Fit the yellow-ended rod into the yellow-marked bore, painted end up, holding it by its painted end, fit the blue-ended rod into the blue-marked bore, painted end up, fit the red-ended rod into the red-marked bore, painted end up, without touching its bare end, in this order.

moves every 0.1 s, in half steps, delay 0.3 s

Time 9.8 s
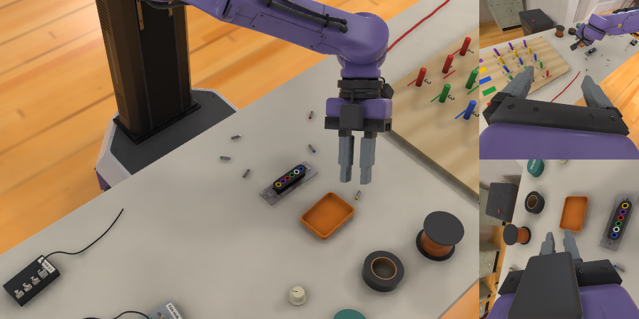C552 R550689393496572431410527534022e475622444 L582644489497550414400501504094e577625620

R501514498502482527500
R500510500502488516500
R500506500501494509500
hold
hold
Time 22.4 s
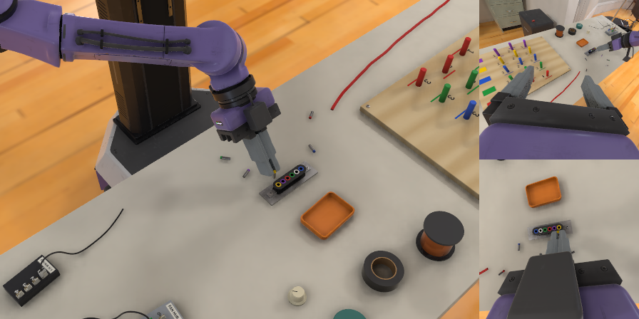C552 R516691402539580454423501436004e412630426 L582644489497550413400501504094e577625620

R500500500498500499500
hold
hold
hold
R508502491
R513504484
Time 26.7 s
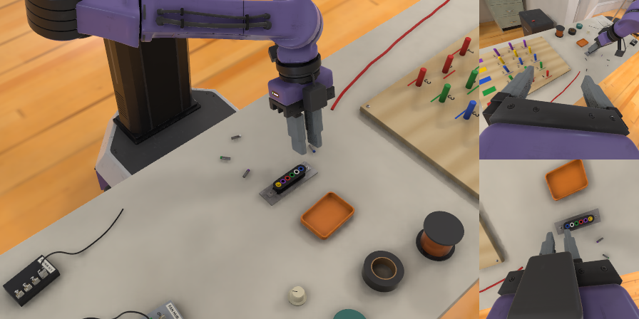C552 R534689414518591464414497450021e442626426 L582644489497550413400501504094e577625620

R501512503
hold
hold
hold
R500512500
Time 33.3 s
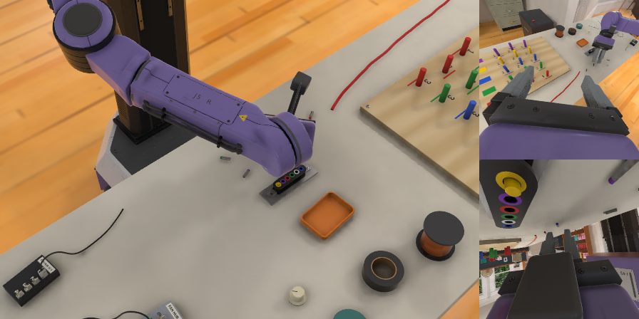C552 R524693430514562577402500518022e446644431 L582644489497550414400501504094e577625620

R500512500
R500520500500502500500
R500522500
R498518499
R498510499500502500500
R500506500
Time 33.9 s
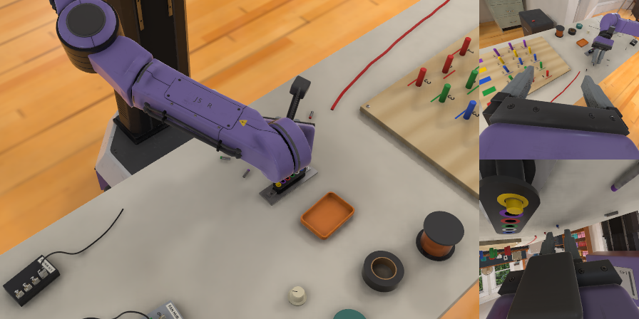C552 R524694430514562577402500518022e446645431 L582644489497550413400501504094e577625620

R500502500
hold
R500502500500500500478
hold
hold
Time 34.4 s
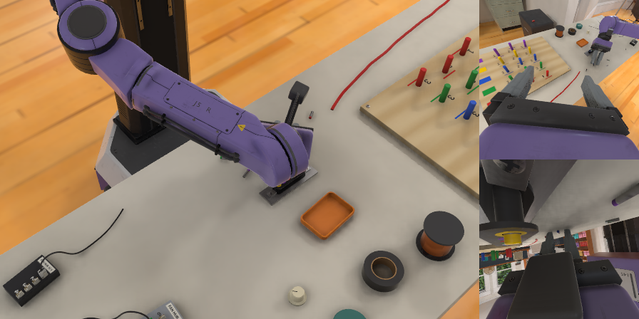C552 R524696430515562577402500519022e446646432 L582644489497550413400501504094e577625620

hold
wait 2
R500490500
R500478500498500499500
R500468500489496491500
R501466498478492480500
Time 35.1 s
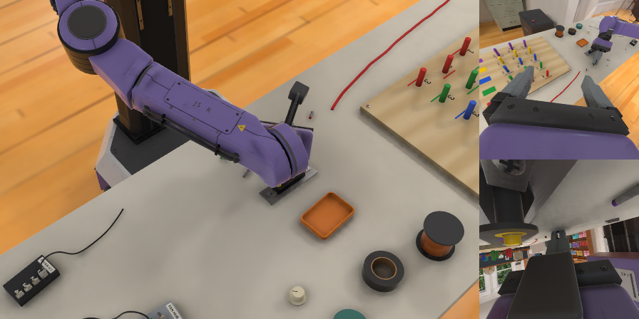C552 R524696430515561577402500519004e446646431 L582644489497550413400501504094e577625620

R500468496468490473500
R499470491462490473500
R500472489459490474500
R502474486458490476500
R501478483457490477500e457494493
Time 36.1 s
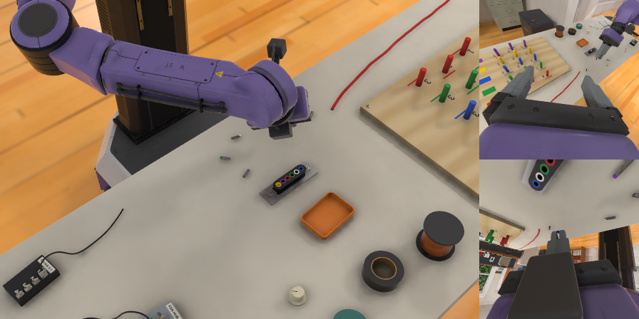C552 R524686426527583548405531500004e429642427 L582644489497550413400501504094e577625620

R502498470454486487500
R501502472454486487500
R502504470453486488500
R501504472452484490500
R501506472453484493500
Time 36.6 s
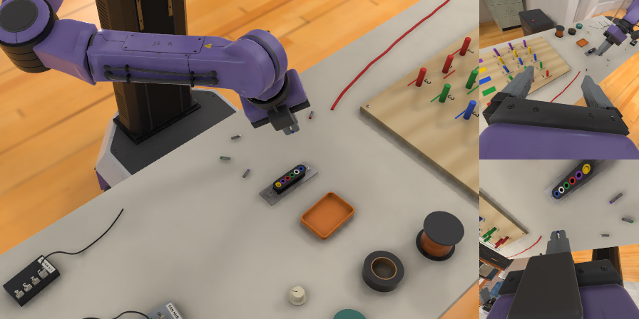C552 R525685421534591523410539480004e424639426 L582644489497550413400501504094e577625620

R503508473452486495500
R502510475451486497500e491500501
R501512477451486498500e491500501
R501512478452486501500e493504501
R502514481452486501500e496500500
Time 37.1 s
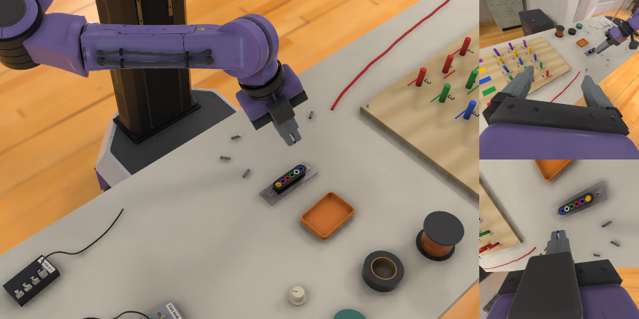C552 R525687415538592496416533458004e420638426 L582644489497550413400501504094e577625620

R502514486453486504500e500500500
R500514489453486504500
R501512492456490505500
R501512494461492505500
R501508498474496504500
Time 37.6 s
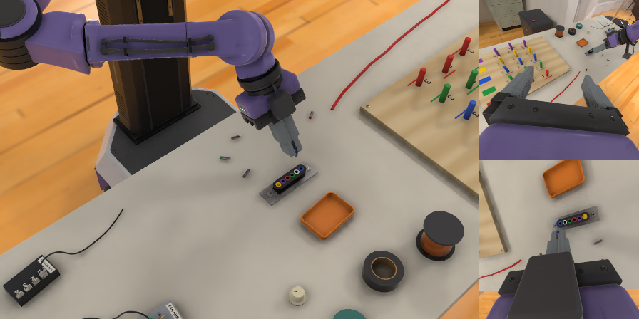C552 R525690411539587469421515441004e420638426 L582644489497550413400501504094e577625620

R500506500
hold
R500502500
hold
hold
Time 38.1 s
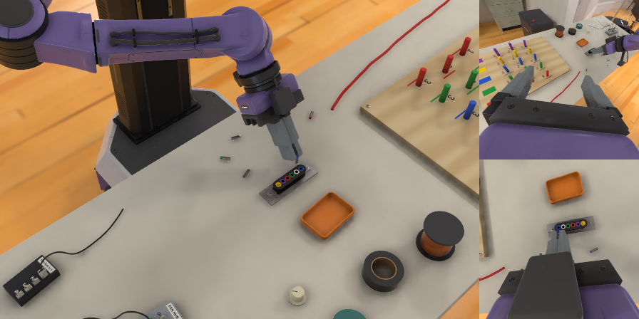C552 R525691410539580454423500436004e421638426 L582644489497550413400501504094e577625620

R506504492498500499500
R513506484
R513506484
R509506489
hold
R498504499
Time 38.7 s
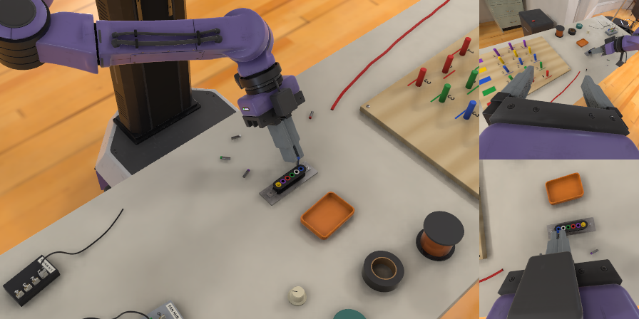C552 R527692408539579453423500436004e423638426 L582644489497550413400501504094e577625620

R498504499
R498506499
R500506500
hold
hold
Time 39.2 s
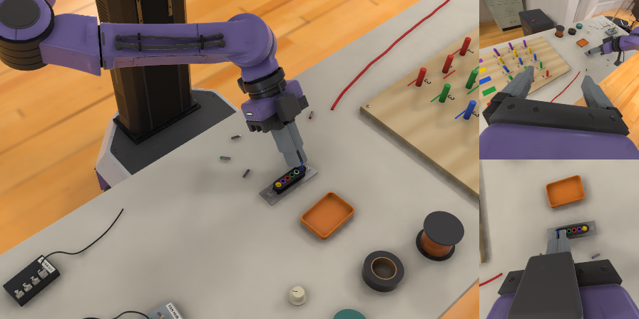C552 R527693408539579453423500436004e423638426 L582644489497550413400501504094e577625620

hold
R498502499512500512508
R497504501524500521500
R497504501534500528500e538484497
R497504503537500531500
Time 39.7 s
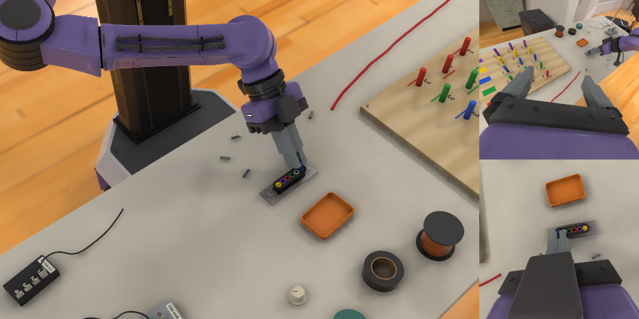C552 R527694408538580454423500436004e423638426 L582644489497550413400501504094e577625620

R497502501539500532500
R497500501539500532500
R497500501539500532500
R499498502537500531510
R499498502525500522508
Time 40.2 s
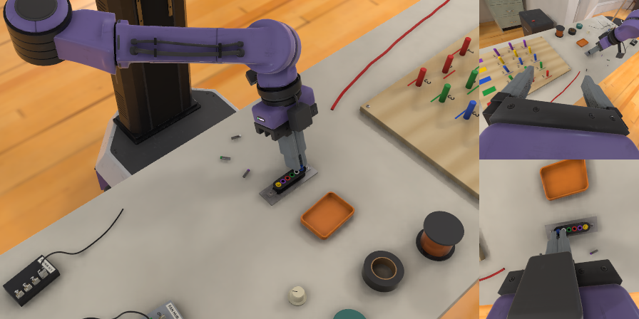C552 R527694408520595476423500436004e433635425 L582644489497550413400501504094e577625620

R501498503514500513500
hold
hold
R500500500
Re497506501
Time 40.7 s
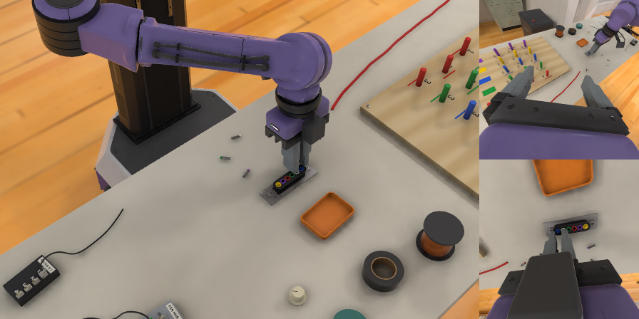C552 R527694408505600493423499436012e441632427 L582644489497550414400501504094e577625620

hold
hold
hold
hold
R500490500
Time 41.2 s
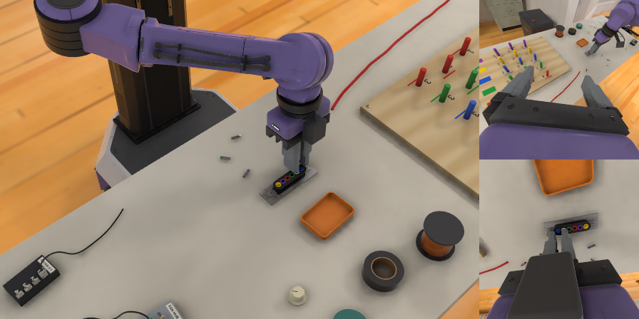C552 R527694408505600493423499436012e441632427 L582644489497550413400501504094e577625620

R500482500503502499510
R501476503511512496500
R501478507520522493500
R504480515529528493500
R506480522534532493500
R510480533535532493500
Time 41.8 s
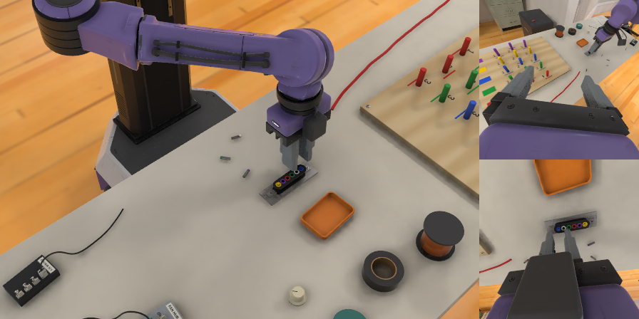C552 R527691409507600497420504440022e441631426 L582644489497550413400501504094e577625620

R511482540535532493500
R513486547537532496500
R513488551538532499500
R516490555538532499500
R517492557537530501500e503532508
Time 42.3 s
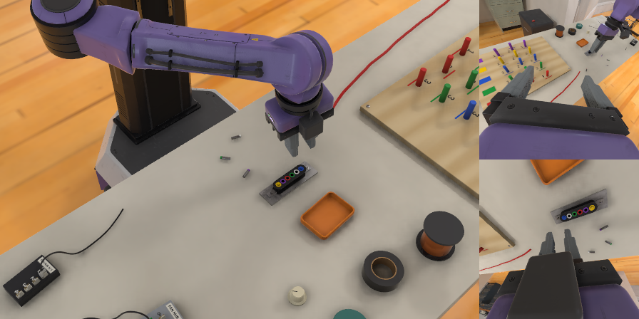C552 R529688415513597519409519462022e440634427 L582644489497550413400501504094e577625620

R518494560539530501500
R518498560540528504500
R517502557539528506500
R517504557539528506500
R516508555540528508500
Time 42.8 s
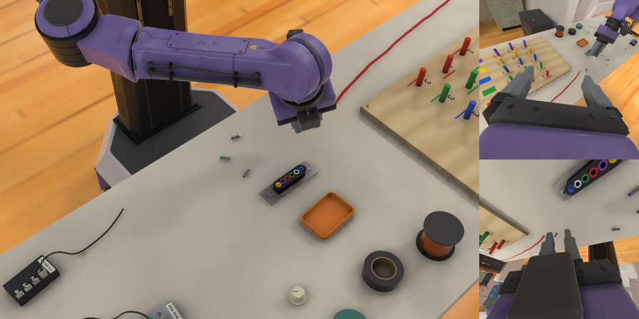C552 R532686427519589540404525489022e441640428 L582644489497550413400501504094e577625620

R514512549540526508500
R512518542541526511500
R512520538541524511500
R509524530539524515500
R507524520537524516500
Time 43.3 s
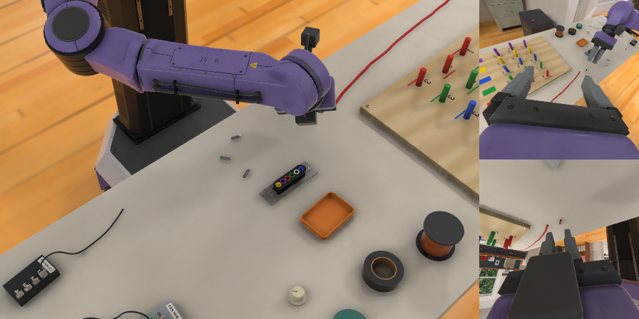C552 R535688437524577560403519514022e442646431 L582644489497550413400501504094e577625620

R503522512530520515500
R502516505522516514500
R499512502513510510500
R499506502507506505500
hold
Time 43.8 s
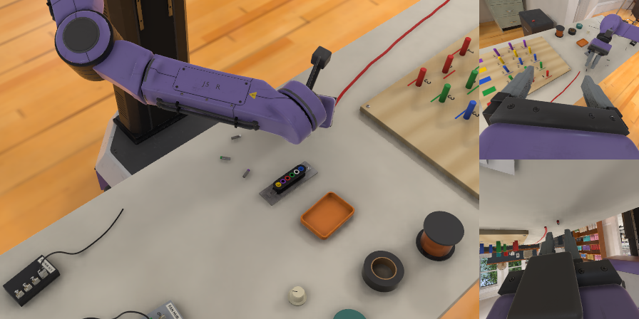C552 R537692442527563573405503532022e444652434 L582644489497550414400501504094e577625620

R500500500
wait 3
R500510500
R500518500
R500522500
R500518500
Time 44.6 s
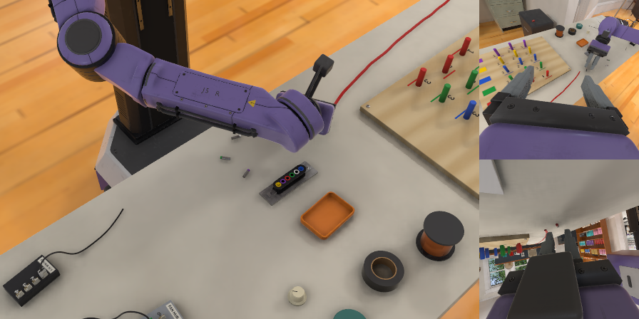C552 R537693442527562574406500535022e445653434 L582644489497550413400501504094e577625620

hold
hold
hold
R500502500500500500478
hold
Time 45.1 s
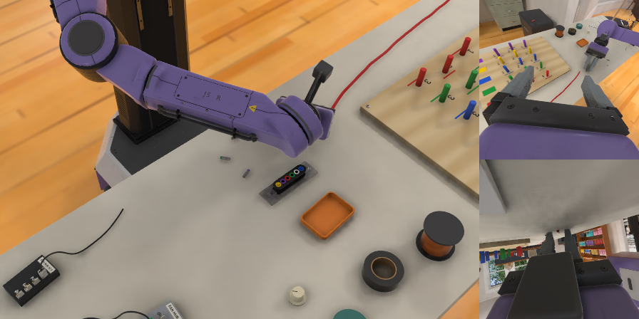C552 R537696442527562574406500534022e445653435 L582644489497550413400501504094e577625620

hold
hold
hold
hold
R500490500
R500478500498500499500
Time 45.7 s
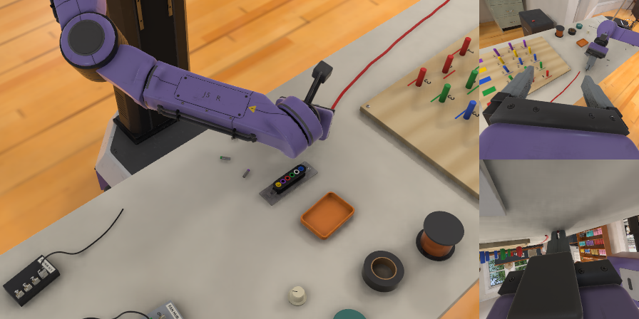C552 R537696442527561574406500534003e445653435 L582644489497550413400501504094e577625620

R499468497489496491500
R497468497477492482500
R495470491468488478500
R492472488463488475500e460494487
R491474481460488476500
R490476478459490478500
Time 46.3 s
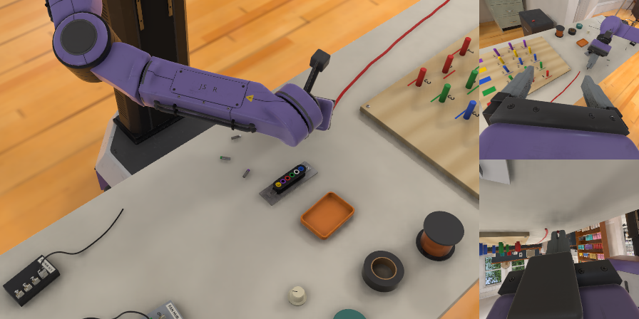C552 R536692441530566569405511531003e441652433 L582644489497550413400501504094e577625620

R487478470459488480500
R484482467458488482500
R482486462455486483500
R481490459454486485500
R480492456456486486500
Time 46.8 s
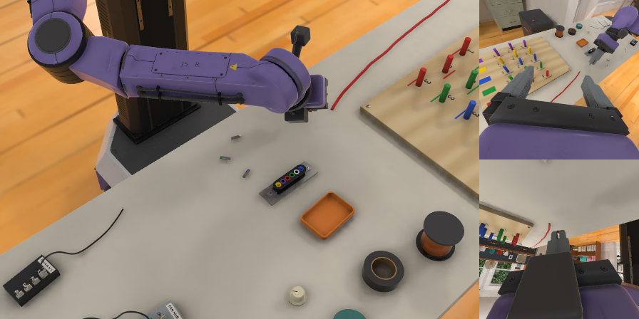C552 R534687436536579550407532517003e433649430 L582644489497550413400501504094e577625620

R478494454455486487500
R477496453455486489500
R477498451454484491500
R477500451455484494500e467488497
R477504451455484494500
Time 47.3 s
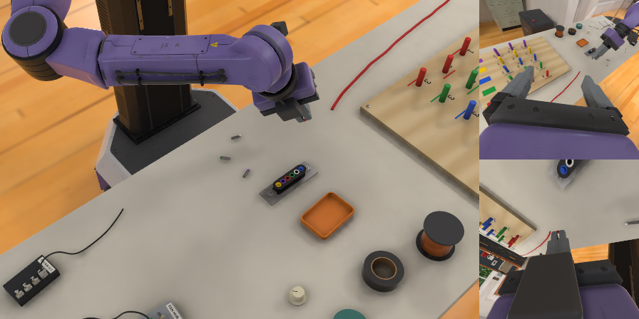C552 R530685427541587527410543495003e425645428 L582644489497550413400501504094e577625620

R477506451454484496500
R477506453455484498500
R478506454454484500500
R478508456454484500500
R481510459454484502500
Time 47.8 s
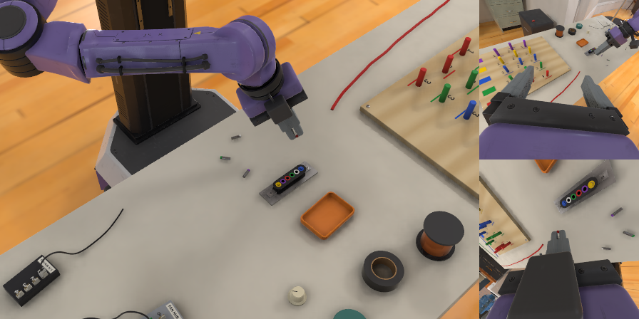C552 R525686417543590503414542471003e419643427 L582644489497550413400501504094e577625620

R482512462455484504500
R484512467454484506500
R485514470454484506500e488500502
R489514476455484509500e493502501
R491514481456486512500e497504501
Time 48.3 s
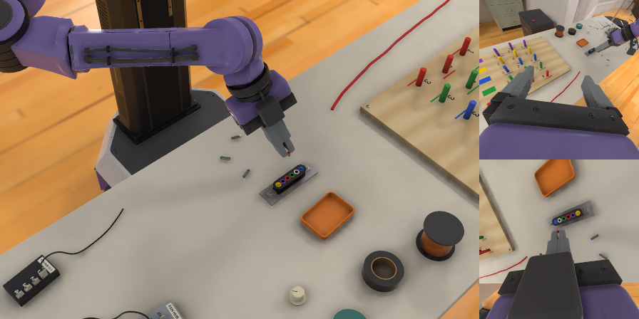C552 R521688409542588479418527450003e414640427 L582644489497550413400501504094e577625620

R495512487459488511500
R497510492466492509500
R497508497476494505500
R499506497488498503500
hold
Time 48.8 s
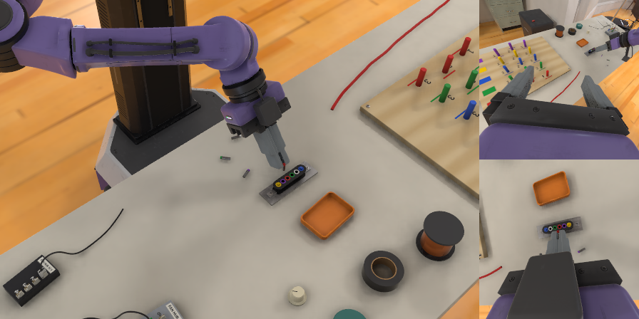C552 R519691405539581457422504437003e414641427 L582644489497550413400501504094e577625620

hold
hold
R506502492
R513504484
R513506484
hold
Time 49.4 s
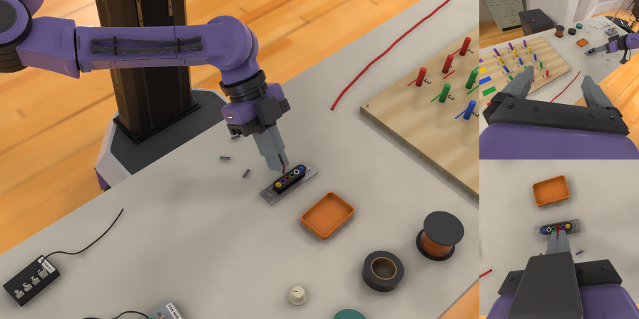C552 R519692405539579453423500436003e415641427 L582644489497550413400501504094e577625620

R503504497
R500504500
R500506500
R500506500
hold
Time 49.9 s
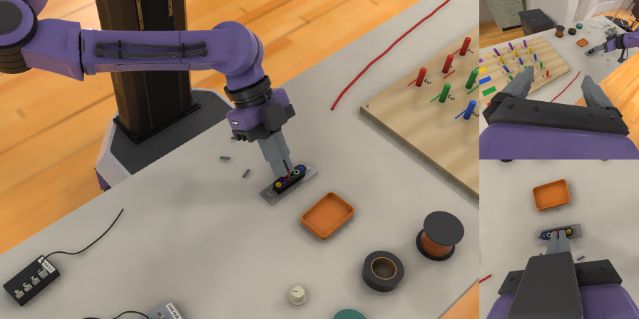C552 R521693402539579453423500436003e416641427 L582644489497550414400501504094e577625620

hold
hold
hold
R498502499511500509508
R498504499524500519500
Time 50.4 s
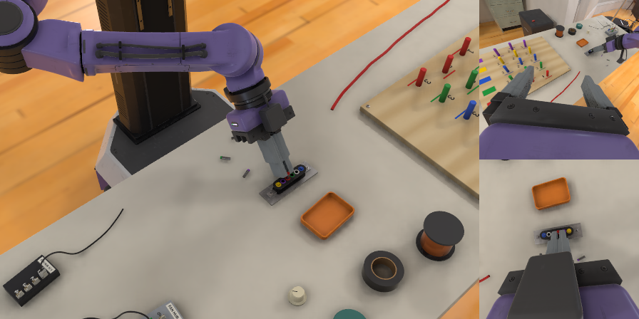C552 R521694403539580453423500436003e416641427 L582644489497550413400501504094e577625620

R497506501534500528500
R497504501537500531500
R497504501538500534500e556484496
R497502501538500534500
R497500501539500532508
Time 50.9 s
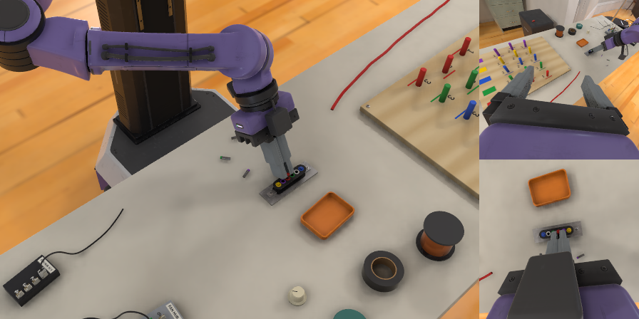C552 R521694403528590466423500436004e422639426 L582644489497550413400501504094e577625620

R497500501535500530510
R499498502525500522508
hold
hold
R500500500
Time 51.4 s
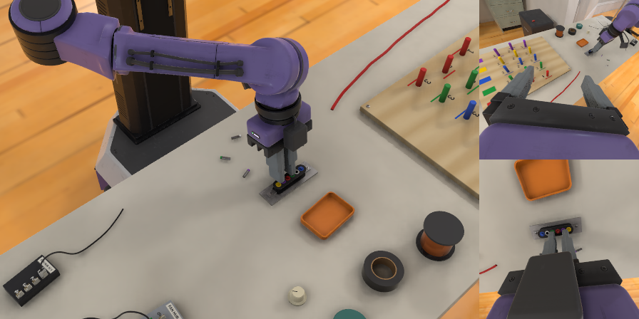C552 R521694403507599491423500436012e434635426 L582644489497550413400501504094e577625620

hold
hold
R500500500
hold
hold
R500490500
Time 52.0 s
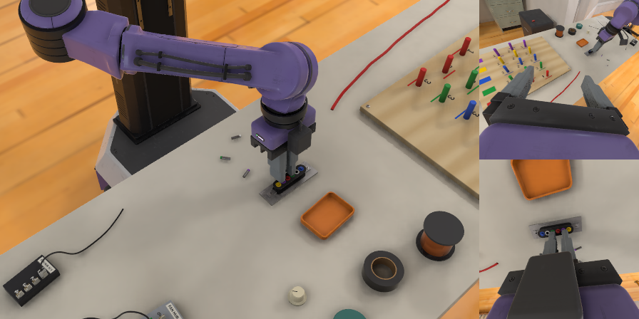C552 R521694403506600493423500436012e436634426 L582644489497550414400501504094e577625620

R500478500498500499528
R497458503492500492500
R492440509484500487540
R483420519475500478529
R475408528468500473500e415484494
R466406540465500470500
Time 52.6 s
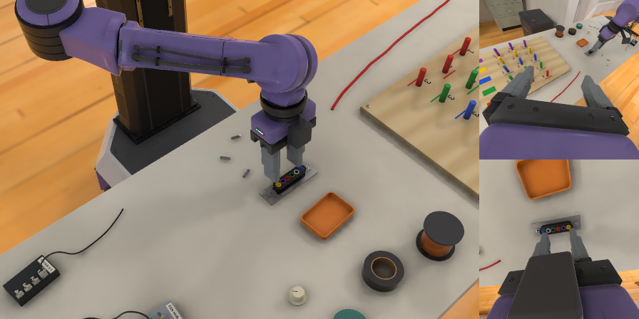C552 R520689403509599489423500436054e433632425 L582644489497550413400501504094e577625620

R461414546463500469500
R462432547467500471500
R467450540472500475500
R479470528481500483500
hold
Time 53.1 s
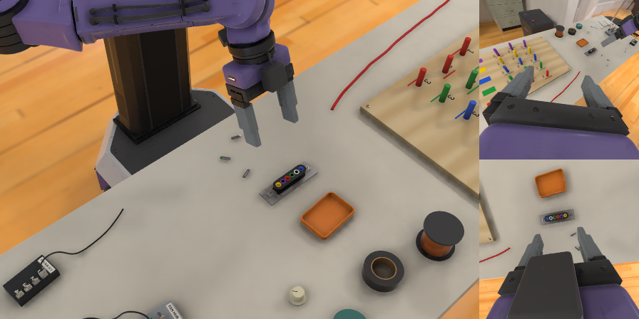C552 R514671411528590466423500436070e415629425 L582644489497550413400501504094e577625620

hold
hold
hold
hold
hold
